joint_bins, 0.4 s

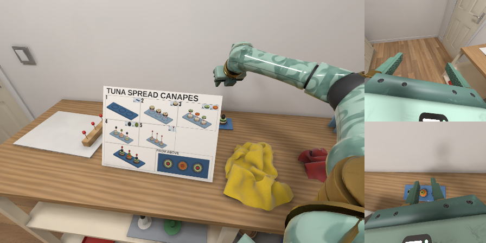R joints 89 79 -81 86 79 -71 -114, 550 -611 216, 57 -36 -74, -53 -85 1, 28. L joints 141 9 91 140 -25 -112 75, 281 573 324, 82 39 -43, 37 -92 -12, 110. Torso joints 365. Base. Head -38 38. Camera 124 -54 534, 62 -49 -61, -62 -78 0

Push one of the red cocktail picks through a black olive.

139 89 137 92 132 106 130 66 128 128 128 128 128 128 128 255 128 128 128 128 128 128
